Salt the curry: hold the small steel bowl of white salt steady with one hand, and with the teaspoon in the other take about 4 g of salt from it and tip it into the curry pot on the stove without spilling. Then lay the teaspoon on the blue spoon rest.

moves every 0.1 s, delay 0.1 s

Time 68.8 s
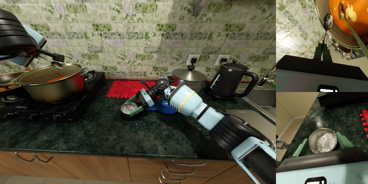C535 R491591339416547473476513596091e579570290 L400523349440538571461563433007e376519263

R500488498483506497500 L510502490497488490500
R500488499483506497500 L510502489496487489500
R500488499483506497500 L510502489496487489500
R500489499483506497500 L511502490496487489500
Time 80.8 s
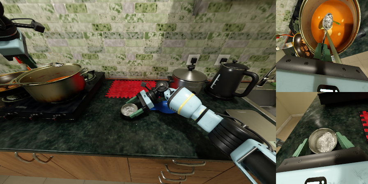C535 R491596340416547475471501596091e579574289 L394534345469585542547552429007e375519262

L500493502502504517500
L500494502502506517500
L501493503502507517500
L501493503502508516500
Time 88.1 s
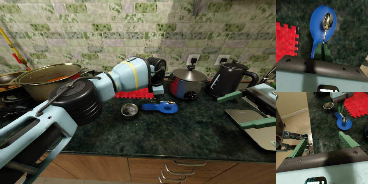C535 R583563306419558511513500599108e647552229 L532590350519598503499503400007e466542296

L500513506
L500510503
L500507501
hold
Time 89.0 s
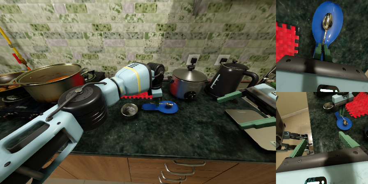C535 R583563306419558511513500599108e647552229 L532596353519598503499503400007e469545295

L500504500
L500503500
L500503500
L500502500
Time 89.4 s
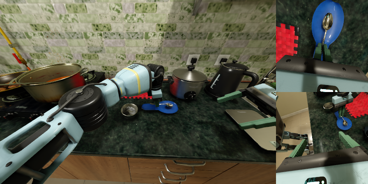C535 R583563306419558511513500599108e647552229 L532597353519598503499503400007e469546295

L500502500
L500502500
L500503500
hold
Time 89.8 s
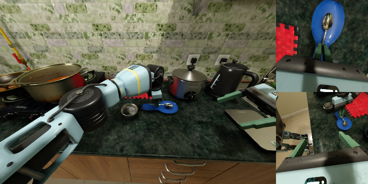C535 R583563306419558511513500599108e647552229 L532599353519598503499503400007e469546295

L500502500
L500503500
L500500500
hold
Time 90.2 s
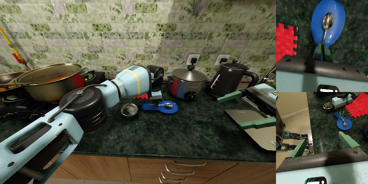C535 R583563306419558511513500599108e647552229 L532599353519598503499503400007e469547295

hold
hold
hold
hold
L500499500500500500509
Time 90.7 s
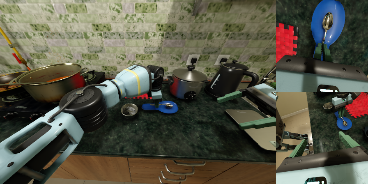C535 R583563306419558511513500599108e647552229 L532599353519598503499503400007e469547295

L500498499
L500496500
L500494500
L500489500
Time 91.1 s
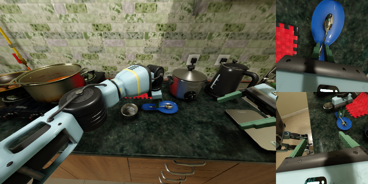C535 R583563306419558511513500599108e647552229 L532598353519598503499503400016e469546295

L499482499500500500509
L497475498
L494471495500500500508
L487468490
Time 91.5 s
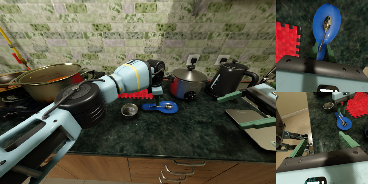C535 R583563306419558511513500599108e647552229 L531591352519598503499503400025e468542295

L480468485500500500506
L473470480
L469471477500500500506
L466473475
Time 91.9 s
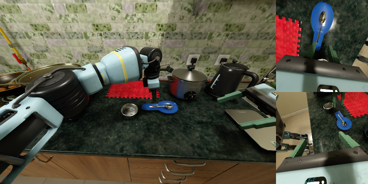C535 R583563306419558511513500599108e647552228 L524577346519598504499504400039e452535298

L466473474499500500504
L468477476499500501500
L474480480
L481486485
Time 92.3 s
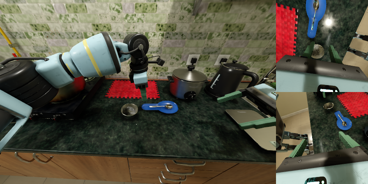C535 R583563306419558511513500599108e647552229 L510566336519598504499504400049e433530298

L488491490
L494496495
hold
hold
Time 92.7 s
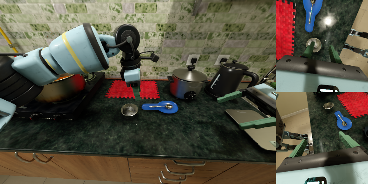C535 R583563306419558511513500599108e647552229 L504562331519598503499504400049e426528297

hold
hold
hold
hold
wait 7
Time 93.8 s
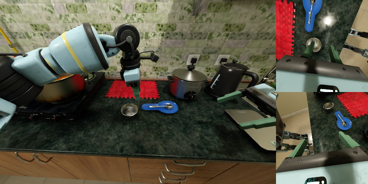C535 R583563306419558511513500599108e647552229 L504562331518598503499503400049e427528297

hold
hold
hold
hold
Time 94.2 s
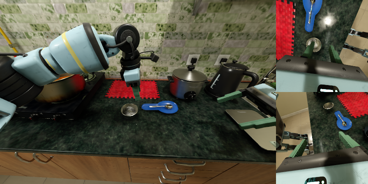C535 R583563306419558511513500599108e647552229 L504562331518598503499503400049e427528297

done
